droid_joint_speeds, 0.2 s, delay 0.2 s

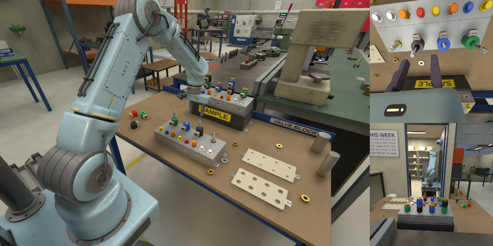R joints -15 40 -14 93 -9 68 -30, 574 47 185, -18 -2 -98, -14 99 0, 46. Torso joints 515. Base. Camera -3 -343 572, 67 50 -55, 60 -80 0

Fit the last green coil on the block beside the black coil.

[-0.34, 0.03, 0.23, -0.16, -0.18, -0.03, -0.13, 0.36, 0.000, 0.000, 0.000, 0.00]
